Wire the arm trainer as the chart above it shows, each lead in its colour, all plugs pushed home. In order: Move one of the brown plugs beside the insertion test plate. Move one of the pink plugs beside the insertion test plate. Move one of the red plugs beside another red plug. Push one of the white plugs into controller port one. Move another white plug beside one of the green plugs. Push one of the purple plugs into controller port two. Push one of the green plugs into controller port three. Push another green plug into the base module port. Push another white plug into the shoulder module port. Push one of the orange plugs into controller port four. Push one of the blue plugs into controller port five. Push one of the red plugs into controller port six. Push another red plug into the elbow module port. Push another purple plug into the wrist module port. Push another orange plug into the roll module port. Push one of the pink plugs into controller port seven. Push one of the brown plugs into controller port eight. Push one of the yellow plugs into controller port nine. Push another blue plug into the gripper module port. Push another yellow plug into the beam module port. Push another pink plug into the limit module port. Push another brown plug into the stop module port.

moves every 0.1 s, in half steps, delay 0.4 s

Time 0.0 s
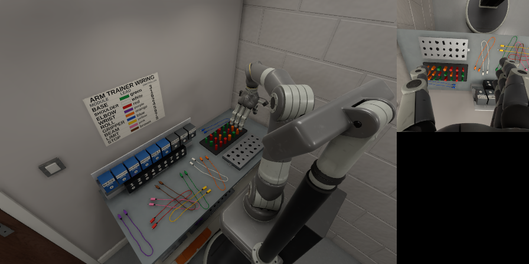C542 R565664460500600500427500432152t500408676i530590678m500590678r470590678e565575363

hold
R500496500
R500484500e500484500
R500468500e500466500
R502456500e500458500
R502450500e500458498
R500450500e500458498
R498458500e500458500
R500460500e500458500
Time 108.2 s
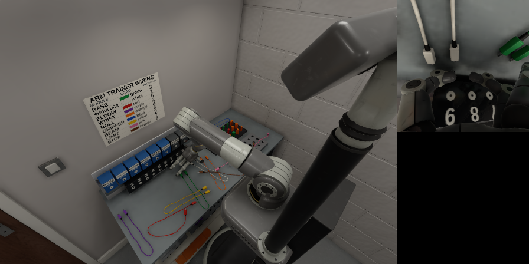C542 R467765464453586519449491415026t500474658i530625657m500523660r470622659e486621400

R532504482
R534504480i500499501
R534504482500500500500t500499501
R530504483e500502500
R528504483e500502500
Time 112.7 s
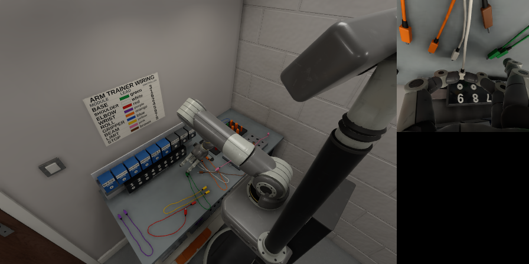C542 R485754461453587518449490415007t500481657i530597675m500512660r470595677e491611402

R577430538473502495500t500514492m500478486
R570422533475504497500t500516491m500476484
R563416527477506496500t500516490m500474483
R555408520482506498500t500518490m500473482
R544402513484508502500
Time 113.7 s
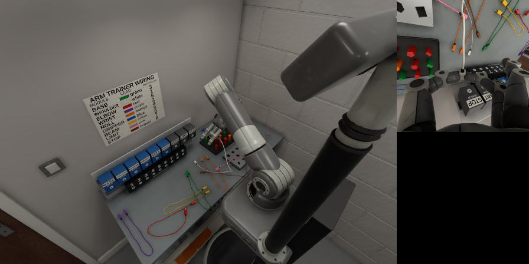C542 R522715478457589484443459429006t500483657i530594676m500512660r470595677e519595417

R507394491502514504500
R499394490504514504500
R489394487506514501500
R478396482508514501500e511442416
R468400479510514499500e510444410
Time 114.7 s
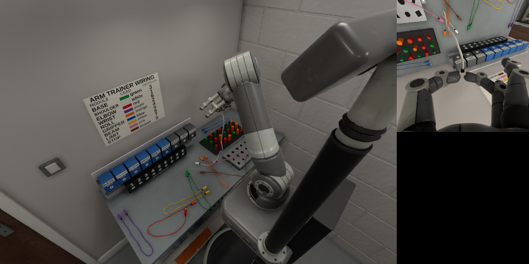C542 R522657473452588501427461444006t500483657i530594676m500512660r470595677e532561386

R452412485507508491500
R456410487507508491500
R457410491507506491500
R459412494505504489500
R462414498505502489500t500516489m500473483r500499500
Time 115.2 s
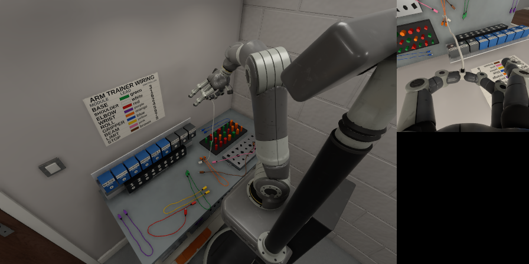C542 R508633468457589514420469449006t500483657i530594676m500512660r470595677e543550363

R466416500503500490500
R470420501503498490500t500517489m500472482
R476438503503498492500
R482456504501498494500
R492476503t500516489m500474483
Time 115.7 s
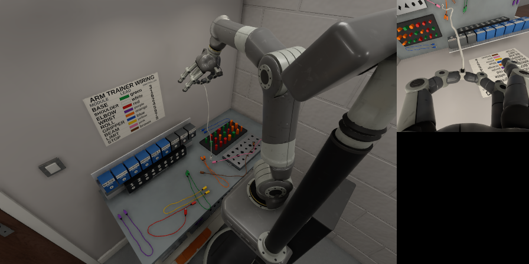C542 R498608466466592521415480451006t500483657i530594676m500512660r470594677e551548357

Rt500515491i500499500m500476486
Rt500513492m500479488r500499500
Rt500510494i500497501m500484492r500497501
Rt500508495i500499501m500487493r500498501
Rr500501500
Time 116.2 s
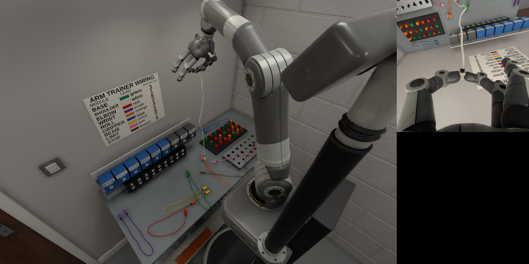C542 R493595467472593523415486450006t500483657i530594676m500512660r470594677e542550359

Ri500501500
hold
hold
Ri500502499r500501499
hold
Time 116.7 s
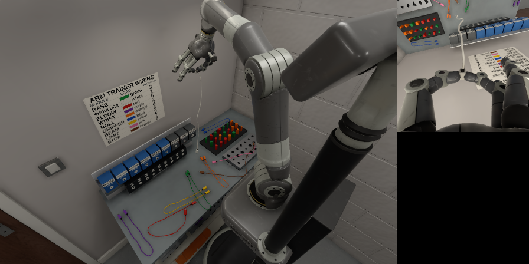C542 R493595467471593522415486450007t500482657i530592677m500512661r470593677e542550359

hold
hold
hold
hold
hold
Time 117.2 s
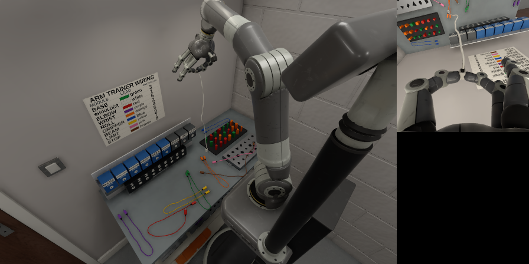C542 R493595467471593522415486450007t500482657i530594677m500512661r470594676e542550359

hold
hold
hold
hold
hold
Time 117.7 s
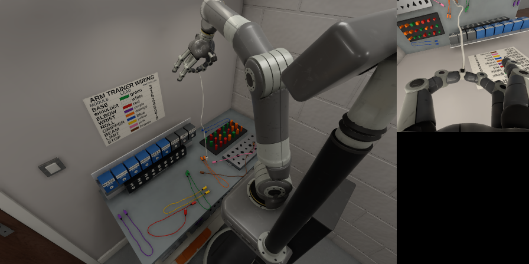C542 R493595467471593522415486450007t500482657i530594676m500512661r470594676e542550359

hold
hold
hold
hold
hold
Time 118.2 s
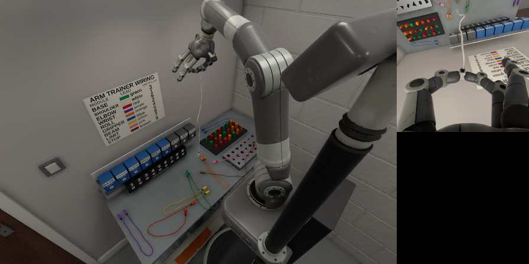C542 R493595467471593522415486450007t500482657i530594676m500512661r470594676e542550359

hold
hold
hold
hold
hold
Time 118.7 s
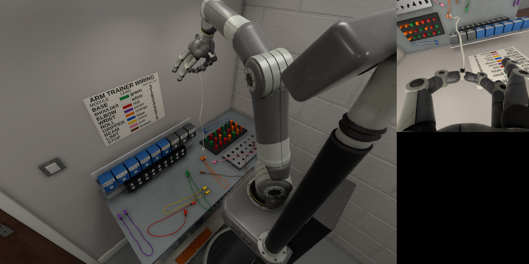C542 R493595467471593522415486450007t500482657i530594676m500512661r470594676e542550359

hold
hold
hold
hold
hold
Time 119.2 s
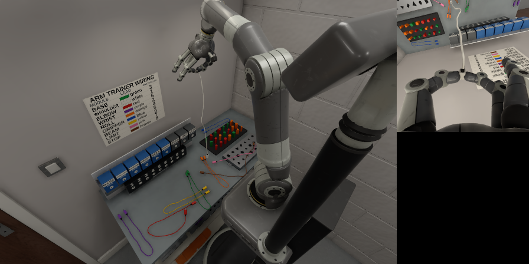C542 R493595467471593522415486450007t500482657i530594676m500512661r470594676e542550359

hold
hold
hold
hold
hold
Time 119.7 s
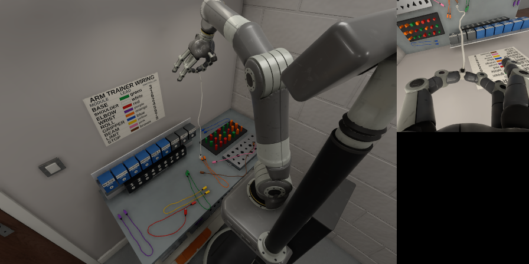C542 R493595467471593522415486450007t500482657i530594676m500512661r470594676e542550359

hold
hold
hold
hold
hold
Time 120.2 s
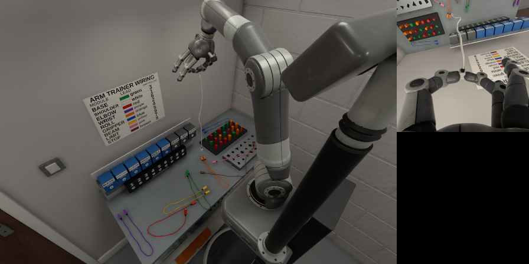C542 R493595467471593522415486450007t500482657i530594676m500512661r470594676e542550359

hold
hold
hold
hold
hold
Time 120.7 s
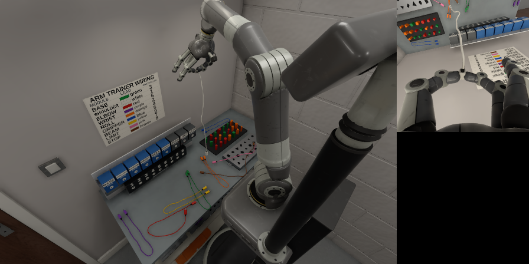C542 R493595467471593522415486450007t500482657i530594676m500512661r470594676e542550359

hold
hold
hold
hold
hold
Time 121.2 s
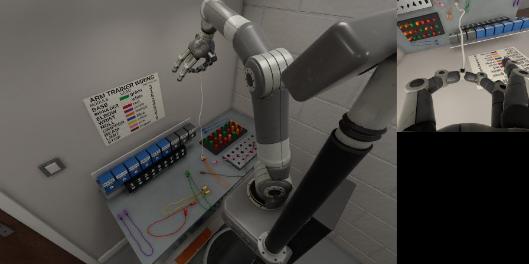C542 R493595467471593522415486450007t500482657i530594676m500512661r470594676e542550359

hold
hold
hold
hold
hold
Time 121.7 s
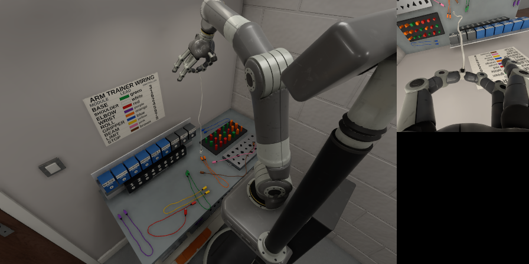C542 R493595467471593522415486450007t500482657i530594676m500512661r470594676e542550359

hold
hold
R492500485
R484500466498498502500
R474500443493496507500
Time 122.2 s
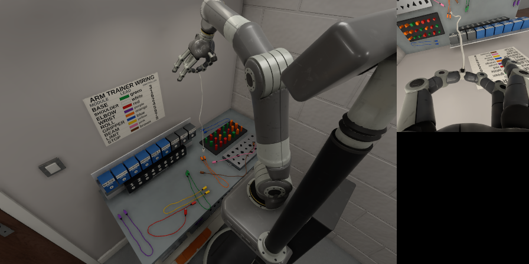C542 R493595467471593522415486450007t500482657i530594676m500512661r470594676e542550359

R466504427485492512500
R457512418481490514500t500510494m500485493
R450518415479488514500t500511493m500483491
R444524416478486517500t500513492m500480489
R441528420478486517500t500515490m500477486
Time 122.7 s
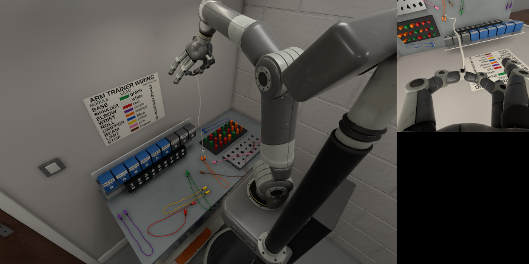C542 R489596457467593518416481448007t500482657i530594676m500512661r470594676e549548356

R438534426479486514500t500516489m500475484
R436540431479486512500t500518488m500473482
R434546433481488512500
R433550437483488512500
R433554441485488512500
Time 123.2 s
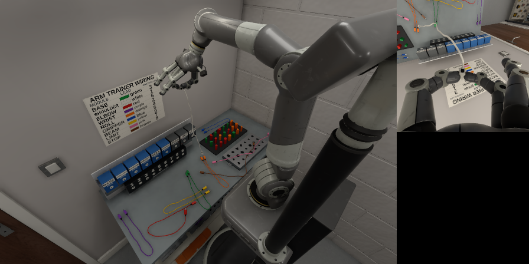C542 R474602435454589497427460445006t500482657i530594676m500512661r470594676e560547355

R432558447487490509500e441508490
R432562453489490507500
R431566455491490507500
R434572463493492507500t500516489i500499500m500475484
R436576469494494505500t500518488m500473482
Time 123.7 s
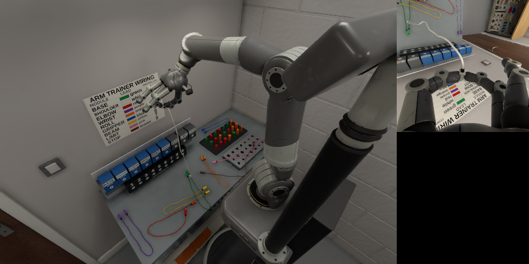C542 R455615417446581478438444444006t500483657i530594676m500512661r470594676e553548354

R437580475498494504500
R435582479500494504500i500501500
R438582483
R440584484502500502500
R440584484504500502500
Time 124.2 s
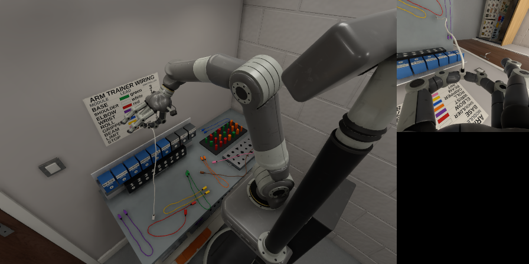C542 R437635405445577468446438444006t500483657i530593677m500512661r470594676e533552352

R440584484506500501500e432540489
R442586482508502501500
R443588478510504501500
R449588473510506503500
R452586469512506503500
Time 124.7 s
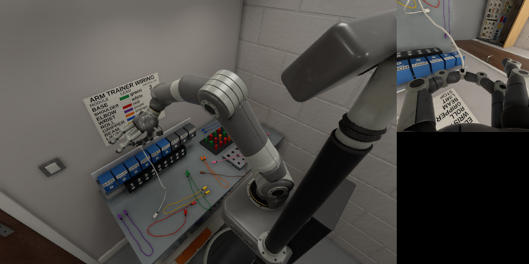C542 R420657400445577467448438441006t500483657i530595676m500512661r470594676e513561352

R456588463512506503500e457540460
R459588456512508503500
R464588452514510502500
R468586451515510504500
R473588453515510504500e468546447
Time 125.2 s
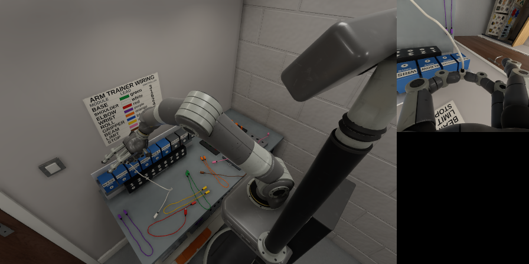C542 R405681393444579476447443438006t500483657i530595676m500512661r470594676e498572347

R477592456515510504500e468552443
R484594468515512504500e466560447
R492596485515512504500e466568451
R503594506513512505500e465574460
R511588523513512507500e466580464
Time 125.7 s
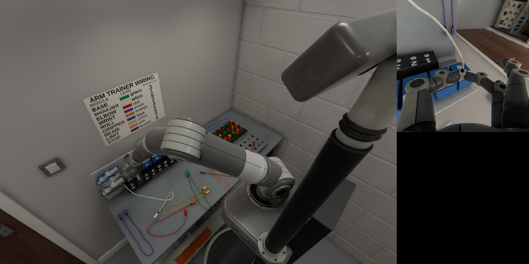C542 R395706380440580490443449436006t500483657i530595676m500512661r470594676e488584335

R516580538515510506500e470580469
R521574548513510505500e473580477
R526566555513510505500
R526556557513510505500
R521544544509508505500
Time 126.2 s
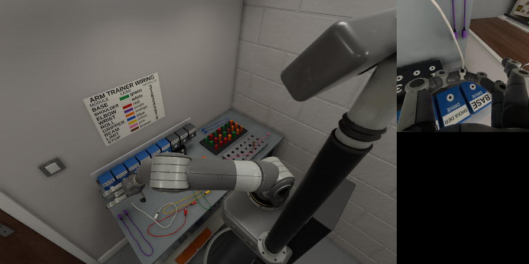C542 R395731380437578506438454436006t500483657i530595676m500512661r470594676e479602323

R513530531
R508514517t500516489i500499500m500475484
Rt500513491i500497501m500479488r500497502
R500500500502500500500t500510493i500494502m500485492r500494503
Rt500509494i500497501m500488494r500497502
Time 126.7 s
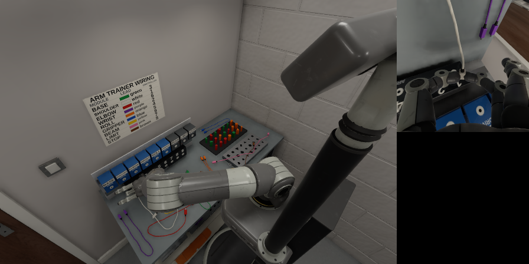C542 R401746393435574518434458437006t500483657i530595676m500512661r470594676e473621320

R500500500i500509496r500509496
Rt500509495i500518491r500518491
Ri500517491m500487494r500517491
Ri500517490r500517489
Ri500516489r500516488
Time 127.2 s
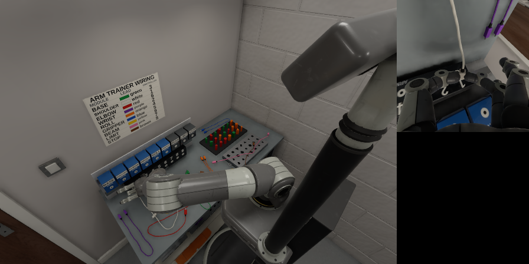C542 R401748395435574519434458437007t500482657i530590678m500512661r470591678e472624320

Ri500514489r500516488
Ri500511491
Rr500506495
hold
hold
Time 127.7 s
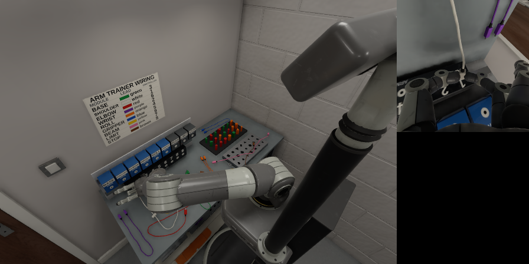C542 R401748395435574519434458437007t500482657i530618663m500513661r470618662e472624320

R497508506498500498500
R491518513496498496500
R486526518494496497500
R486528520494494497500
R486522518e491520527
R488512515498498498500
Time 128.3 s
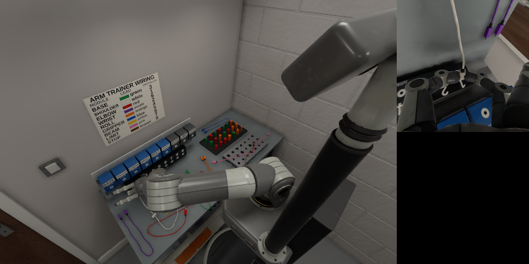C542 R401748395436574518434458437007t500482657i530626655m500513661r470627655e472624321

R489506511
R491502511
hold
hold
hold
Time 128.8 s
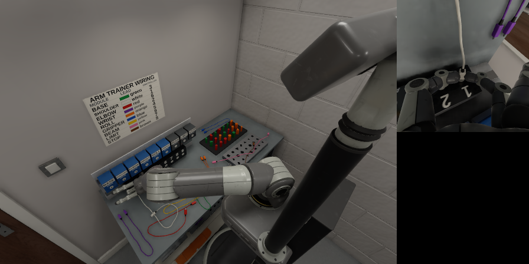C542 R397754400437577513435458437007t500482657i530626655m500513661r470627655e469628330

Rt500503499i500497502m500493496r500497503
Rt500507497i500494505m500486492r500494506
Rt500512494i500493506m500479486r500492507
Rt500516491i500492506m500474482r500492507
R498500502t500517490i500492506m500472481r500492506
R496500502t500518490i500492506m500471480r500492506
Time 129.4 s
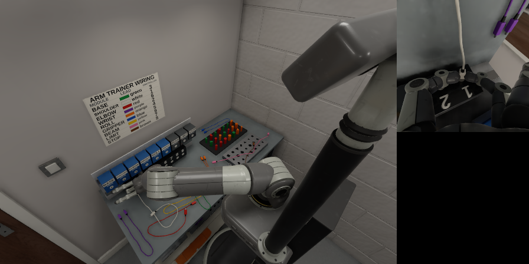C542 R396755401437577513435458437007t500482657i530625656m500513661r470626656e469629332

R496500504i500492505r500492506
R495500507i500492505r500492505
R491500509i500492505r500494504
R487500511i500492505
R485500514i500492505r500496502
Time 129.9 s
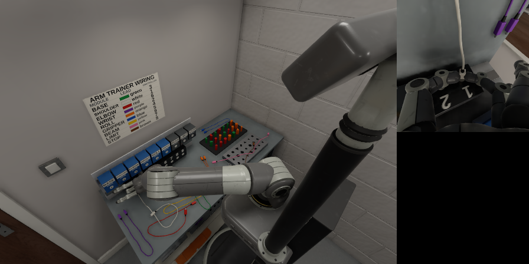C542 R396755401437577513435458437006t500483657i530614665m500512660r470614666e469629332

R484500516i500492504r500497501
R485500514
R485500514i500496502r500496502
Rr500494503
hold
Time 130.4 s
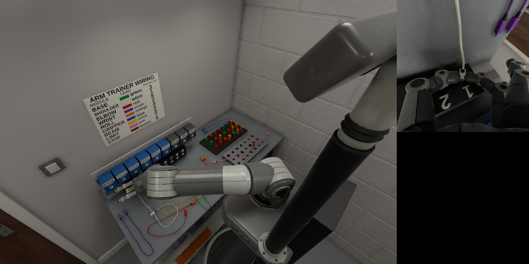C542 R395755402437577513435458437006t500483657i530601673m500512660r470605672e469629333

R491500507
R496498502r500497501
hold
hold
R496500504t500513493m500477486
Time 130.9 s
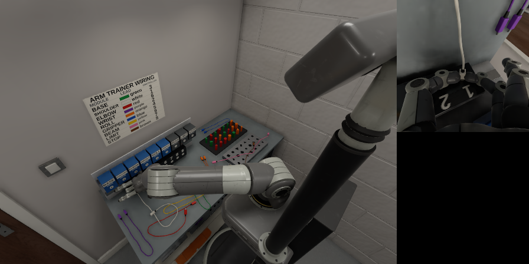C542 R395755402437577513435458437006t500483657i530595676m500513660r470598675e468629334

Rt500505498m500491496
Rt500499500m500500501r500501500
Rt500498500m500502500
Rt500497500m500503500
Rt500496500m500503499
Rt500491500i500514492m500510499r500514492
Rt500493501i500522487m500508500r500520488
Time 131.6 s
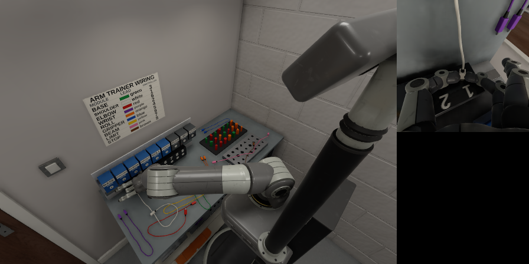C542 R395755402437577513435458437008t500482657i530595677m500513661r470595676e468629334

Rt500497501i500523485r500522486
Ri500515489r500515489
Ri500509493r500505496
Ri500505496r500503497
R502498498i500503498r500505495
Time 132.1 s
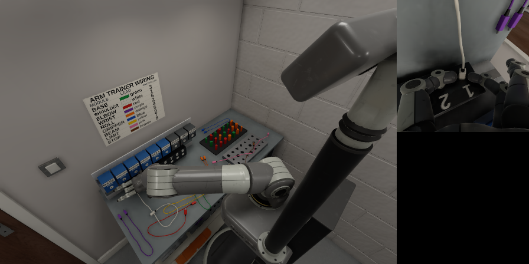C542 R395755403437577513435458437024t500474657i530607670m500522660r470608670e468629334

R511494493r500508493
R521486486i500501499r500506494e506486479
R532474484e509472475
R538462482r500502498e512460479
R544446483502494498500e517444476
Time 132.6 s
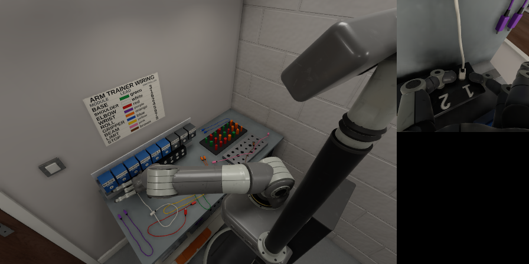C542 R395755402437577513435458437026t500474658i530624658m500524660r470618662e468629334

R550434478502484496500e522434479
R549428468504476496500
R544428461505468493500
R540432459505464493500
R538434462507462493500e531440489
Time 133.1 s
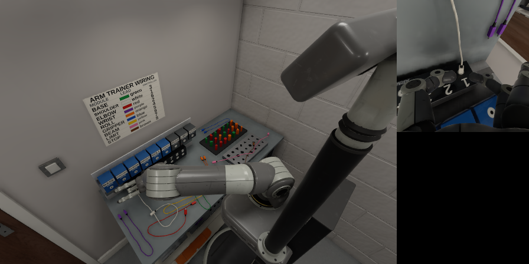C542 R404746398437577512436458435026t500474658i530624657m500524660r470625657e471620327

R536438466507462493500e530448485
R534442464507464493500e531452489
R532444466508464495500e531454489
R531446468508462497500e531458489
R534460466508462497500e525468489
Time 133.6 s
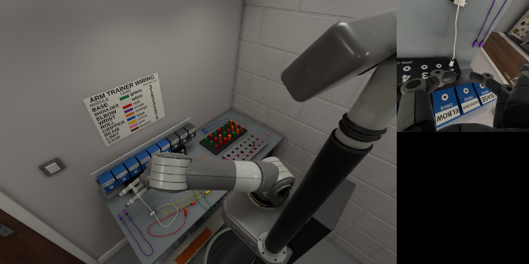C542 R416727388439579499456465417026t500474658i530625657m500524660r470625657e479601323

R539482468508462495500e515482492
R526520479508464497500e490514501
R511556491508464499500e465546512
R504574498508464499500e456562517
R506576495508464499500e458566517
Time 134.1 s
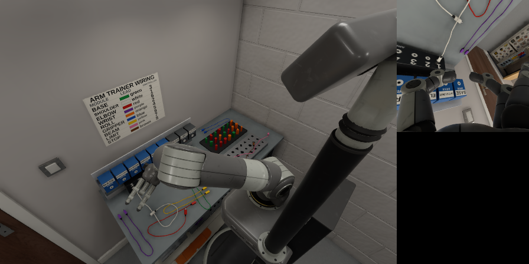C542 R426713378445582485486474404026t500474658i530625657m500524660r470625657e488590319

R510578495508464501500e460570517
R508582495510464503500e463572514
R506586495508466503500e467576512
R505584493508470503500
R508566495506476501500
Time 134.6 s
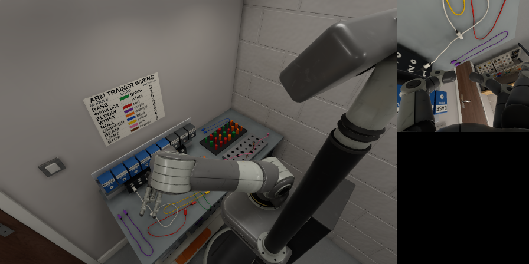C542 R430727374454585474520482404026t500474658i530625657m500524660r470625657e480601321

R506544497504486502500
R504522500502494502500
hold
hold
hold
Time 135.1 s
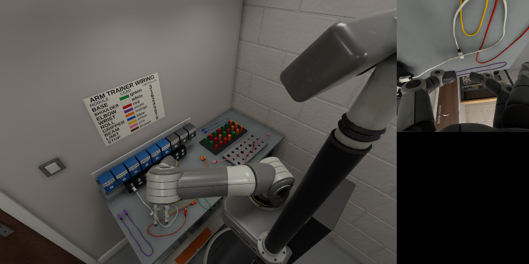C542 R432749372461586468549490413026t500474658i530625657m500524660r470625657e472621325

hold
R501516506500496500500
R505532511500494500500
R508546515500492500500e488544519
R508554515500492500500e488550519
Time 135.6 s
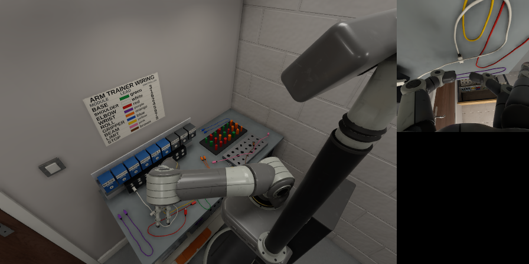C542 R432751372461586467551491415026t500474658i530625657m500524660r470625657e471623325

R505552510e490544521
R500540504e495532509
R491524491500500500500
R484512482
R479504476
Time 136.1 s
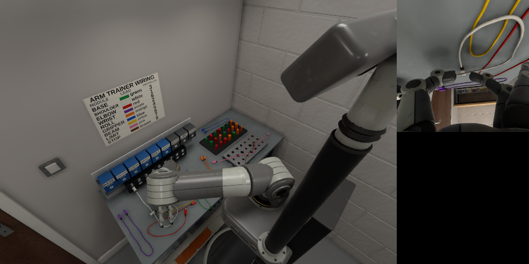C542 R434762375464586465556491418026t500474658i530625657m500524660r470625657e469632329

R479502474
R477502474
R479502478
R495502492
R511502509
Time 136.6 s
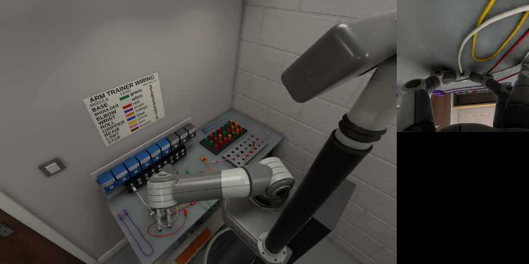C542 R430767372464586465556491418025t500475657i530625657m500524660r470625657e468636329

Rt500499501
R505502506
hold
hold
R500508504t500504501m500495500e498516502
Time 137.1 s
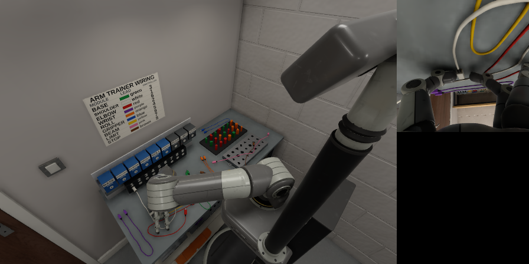C542 R428767370464586465556491418025t500475657i530625657m500524660r470625657e469636327

R501514506
R502514504t500503501m500494500
Rm500495500
Rt500501502m500495500
Rt500501502m500494500
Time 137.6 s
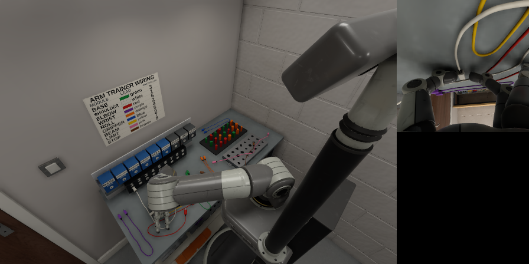C542 R428767370463586465557491418020t500478657i530625657m500521660r470625657e469637327

Rt500497502m500499499
Rt500504499i500497502m500488494r500497503
Rt500511495i500494505m500478486r500493506
Rt500516492i500493506m500472481r500493506
Rt500516492i500493506r500492506
